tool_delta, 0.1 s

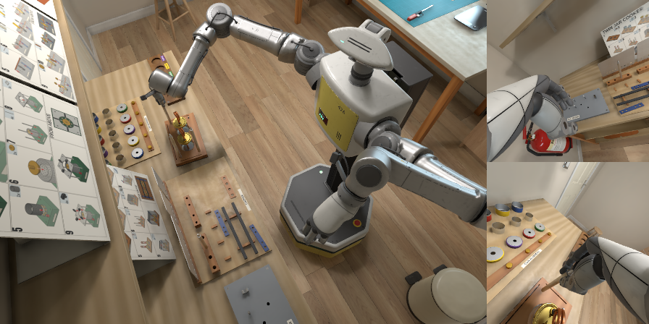R -456 1031 958, 0 100 -1, -52 1 86, 2, tips 17 39 134, 26 59 136, 6 55 134, -11 46 60. L 130 806 273, 0 100 0, 76 0 65, 35, tips 14 -25 134, 26 -77 136, 7 -77 135, -11 -43 71. Base. Camera 2061, -7 85 52, 100 8 0

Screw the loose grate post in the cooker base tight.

R501499499499499537498t500513496i498491496m500497498r500500500 L500499500500500500499t499500500i500501500r500500500 B500500500
